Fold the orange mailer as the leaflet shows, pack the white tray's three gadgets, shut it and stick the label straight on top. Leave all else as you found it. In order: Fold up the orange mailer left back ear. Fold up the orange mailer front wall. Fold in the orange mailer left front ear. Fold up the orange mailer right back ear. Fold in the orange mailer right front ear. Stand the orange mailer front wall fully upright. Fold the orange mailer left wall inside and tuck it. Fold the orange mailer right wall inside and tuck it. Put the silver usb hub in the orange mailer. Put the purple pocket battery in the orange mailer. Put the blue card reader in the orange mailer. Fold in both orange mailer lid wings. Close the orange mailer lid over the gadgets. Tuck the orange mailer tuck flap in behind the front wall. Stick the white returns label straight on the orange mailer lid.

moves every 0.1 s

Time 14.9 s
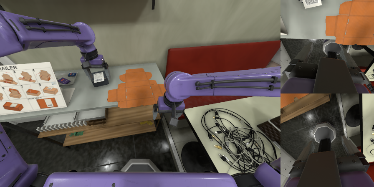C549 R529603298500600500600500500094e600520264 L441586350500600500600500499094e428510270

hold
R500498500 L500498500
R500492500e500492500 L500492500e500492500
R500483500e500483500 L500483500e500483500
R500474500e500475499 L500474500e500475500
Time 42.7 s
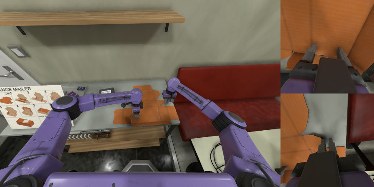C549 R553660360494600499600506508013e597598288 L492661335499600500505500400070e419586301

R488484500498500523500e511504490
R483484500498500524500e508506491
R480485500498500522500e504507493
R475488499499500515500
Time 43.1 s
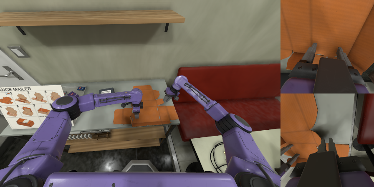C549 R550654360469595498595531507013e600599285 L492662336499600500505500400070e419586301

R472492499499500507500
R468498499500500496500
R469500499501500488500
R469504498502500481500e475497517
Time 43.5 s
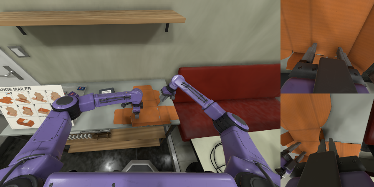C549 R540652359469595497595531507014e597599287 L492662335500600500505500400070e419586301

R469508498502500479500
R471512499502500480500
R475515500501500483500
R481518500501500487500
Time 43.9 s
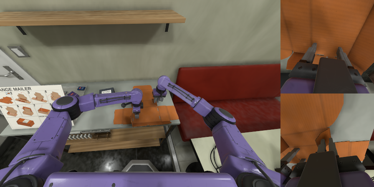C549 R530655358492600499599508507014e587598293 L492662335500600500505500400070e419586301

R486520500500500491500
R492516500
R497508501
R500493501
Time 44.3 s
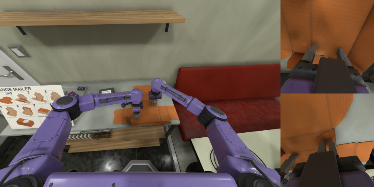C549 R527660358500600500600500507014e581598295 L492662336500600500505500400070e419586301

R502480499e507494500
R506462492e517488499
R511452481500500500500e528483495
R518459461500500499500e542484487
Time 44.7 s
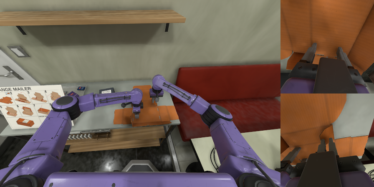C549 R528650355500600500600500507014e586595295 L492662335500600500505500400070e419586301

R523473444500500499500e551488477
R527486432e555491469
R529491428499500499500e552491465
R529495427499500498500e550491461
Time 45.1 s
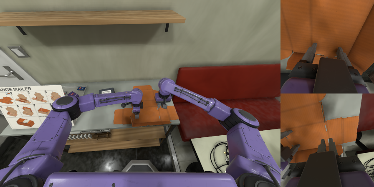C549 R536642335501600502600499507014e604591286 L492662336500600500505500400070e419586301

R528500426e545491459
R527508428499500498500e541493456
R526515433e535495455
R518514453
